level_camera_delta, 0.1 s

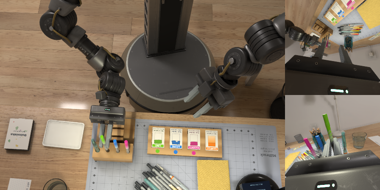R -128 1067 288, -8 0 -100, -100 0 8, 9. L 142 942 365, -51 82 -26, 45 0 -89, 44. Camera 1221, -1 92 39, 100 1 0

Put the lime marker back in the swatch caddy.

R500504501500500500491 L500500500
